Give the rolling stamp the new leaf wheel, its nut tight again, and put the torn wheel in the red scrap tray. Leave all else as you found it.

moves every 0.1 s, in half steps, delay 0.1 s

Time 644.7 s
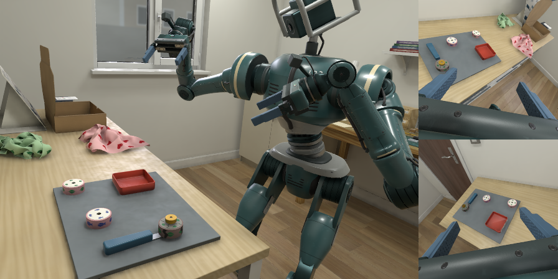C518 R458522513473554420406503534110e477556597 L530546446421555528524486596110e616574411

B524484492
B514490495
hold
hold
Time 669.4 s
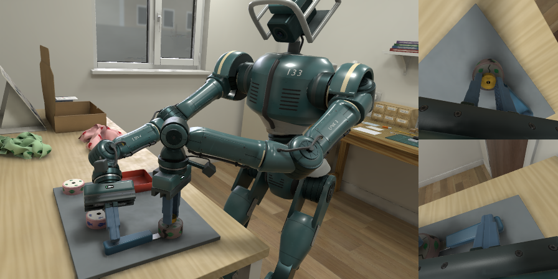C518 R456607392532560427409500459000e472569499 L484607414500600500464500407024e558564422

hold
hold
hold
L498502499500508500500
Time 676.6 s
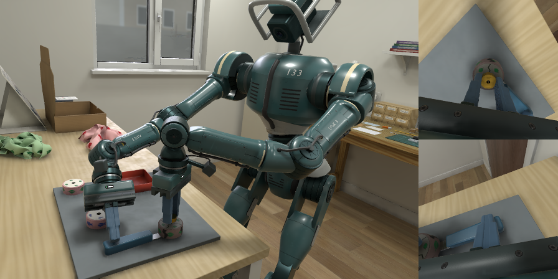C518 R456607392532560427409500459000e472569499 L484607414500600500464500407024e558564422

hold
hold
L498502499500524500500
L498502499500566500500
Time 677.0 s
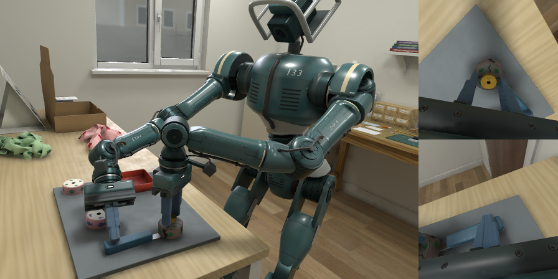C518 R456608392532560427409500459000e472569499 L484607415500600500462500407037e558564421

L498502499500594500500
L500500497500602500500
L500500497500602500500
L498502499498604499500
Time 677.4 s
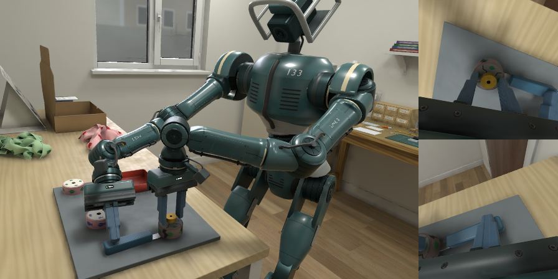C518 R456608392532560427409500459000e472569499 L484607414500600500412500453037e559561419

L498502499498604499500
L498502499500602500500e501494496
L498500499500604500500
L498502499498604499500
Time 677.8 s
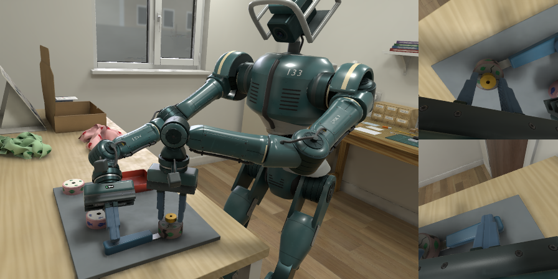C518 R456608392532560427409500459000e472569499 L484607415500600500404500530037e559559417

L500500497498602499500
L500502497500602500500
L498502499500602500500
L499502502498604499500
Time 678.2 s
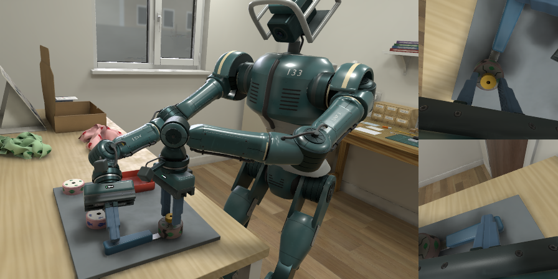C518 R456608392532560427409500459000e472569499 L484607414500600500453500589037e559556416

L498500499498602499500
L498500499501602498500
L498502499501602498500
L498502499500604500500
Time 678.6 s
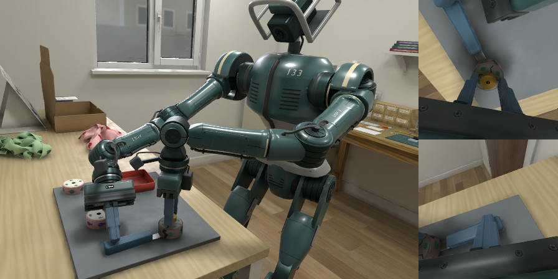C518 R456608392532560427409500459000e472569499 L484607414500600500529500596037e559553415

L500502497498604499500e501496498
L498500499500604500500
L500502500500602500500
L500502497498602499500
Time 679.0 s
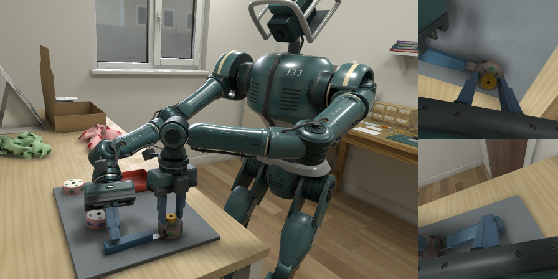C518 R456608392532560427409500459000e472569499 L484607415500600500589500546037e560551414

L498500499498602499500
L497500500500602500500
L498502499500580500500
L500502500501540498500
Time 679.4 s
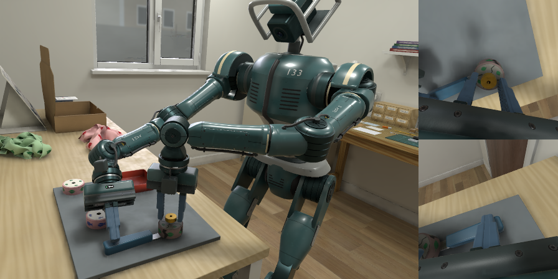C518 R456608392532560427409500459000e472569499 L484607414500600500598500480037e559550414

hold
L498500499500500500500
hold
hold
L500504497500500500463
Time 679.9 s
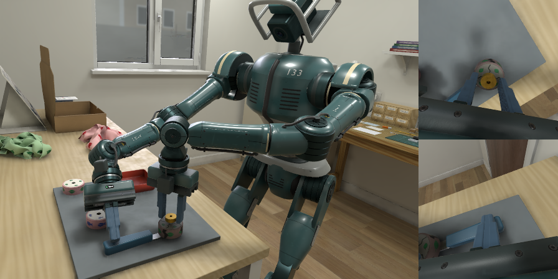C518 R456608392532560427409500459000e472569499 L484607414500600500593500464037e559549413

L500506497
hold
L498502499500492500500
L498502499500454500500
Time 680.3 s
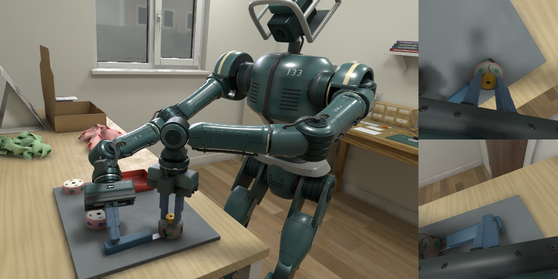C518 R456608392532560427409500459000e472569499 L484607414500600500593500464024e560549413

L498502499500414500500
L498502499502396501500e499516504
L498502499502392501500
L498502499502394501500
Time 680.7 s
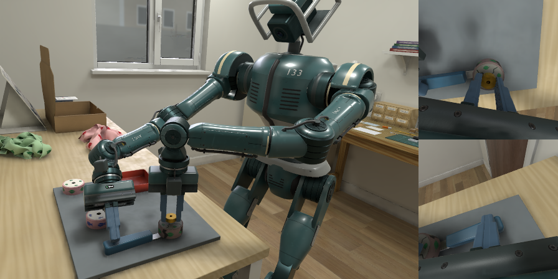C518 R456608392532560427409500459000e472569499 L484607414500600500596500527024e560551414

L498502499502394501500
L498502499502394501500
L496502499502392501500
L496502499500392503500
